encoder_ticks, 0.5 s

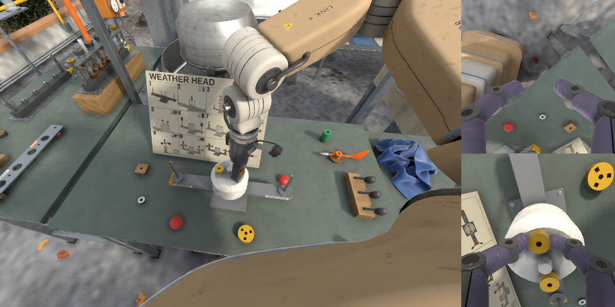R joints 110 17 -114 117 -66 9 53, 320 -152 155, -1 0 -100, -71 71 1, 16, tips 0 -16 145, 0 17 146. L joints 146 58 -137 117 -81 25 -20, 317 414 265, 0 0 -100, 94 34 0, 33, tips 0 25 146, 0 -24 146. Torso joints 599. Base. Camera 84 -26 599, 55 -22 -81, -37 -93 0
3298,2236,753,3378,1301,2156,2653,16,0,-16,145,0,17,146,3710,2708,490,3383,1126,2327,1819,33,0,25,146,0,-24,146,599,0,0,2048

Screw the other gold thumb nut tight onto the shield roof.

3291,2239,764,3378,1288,2148,2876,0,0,21,120,0,-33,106,3708,2707,489,3380,1128,2327,1817,33,0,25,146,0,-24,146,599,0,0,2048
